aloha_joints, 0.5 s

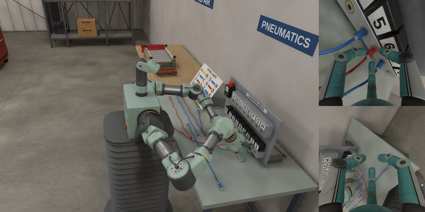R joints 144 84 -118 124 -124 94 11, 455 -430 328, 61 1 -79, -79 0 -61, 32, tips 0 -24 147, 21 12 146, -21 12 147. L joints 91 -7 -121 71 -160 75 86, 686 -83 100, 80 3 -59, 59 1 80, 35, tips 0 28 148, 21 -12 147, -21 -12 147. Torso joints 404. Base. Camera -142 -1183 1112, 19 83 -52, 98 -20 4
[1.590, -0.129, -2.108, 1.239, -2.795, 1.311, 1.504, 0.25, 0.000, 0.028, 0.148, 0.021, -0.012, 0.147, -0.021, -0.012, 0.147, 2.510, 1.470, -2.065, 2.156, -2.157, 1.634, 0.195, 0.22, 0.000, -0.024, 0.147, 0.021, 0.012, 0.146, -0.021, 0.012, 0.147, 0.404, 0.000, 0.000, 0.000]

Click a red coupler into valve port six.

[1.617, -0.103, -2.103, 1.316, -2.797, 1.324, 1.508, 0.23, 0.000, 0.025, 0.147, 0.021, -0.012, 0.146, -0.022, -0.013, 0.147, 2.510, 1.470, -2.065, 2.156, -2.158, 1.634, 0.195, 0.22, 0.000, -0.024, 0.147, 0.021, 0.012, 0.146, -0.021, 0.012, 0.147, 0.404, 0.000, 0.000, 0.000]
